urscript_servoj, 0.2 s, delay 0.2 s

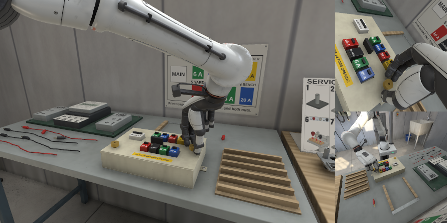R joints 33 23 87 18 76 -112, 627 -213 905, 0 -1 -100, 75 66 0, 34, tips 21 39 177, 34 94 178, 9 94 178, -14 57 94, -30 55 85. Torso joints 372. Base. Camera 108 -402 1189, 84 46 -30, 47 -88 -1
servoj([0.5823, 0.4040, 1.5183, 0.3220, 1.3282, -1.9568])
rq_move(192)
set_thumb([0.021, 0.039, 0.177])
set_index([0.034, 0.094, 0.178])
set_middle([0.009, 0.094, 0.178])
set_ring([-0.014, 0.057, 0.094])
set_little([-0.030, 0.055, 0.085])
set_torso([0.372])
set_base([0.000, 0.000, 0.0000])

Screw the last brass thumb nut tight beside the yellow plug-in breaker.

servoj([0.5804, 0.3950, 1.5299, 0.3219, 1.3086, -1.9263])
rq_move(219)
set_thumb([0.021, 0.046, 0.177])
set_index([0.034, 0.087, 0.178])
set_middle([0.009, 0.085, 0.178])
set_ring([-0.014, 0.058, 0.093])
set_little([-0.030, 0.055, 0.084])
set_base([0.000, 0.000, 0.0004])
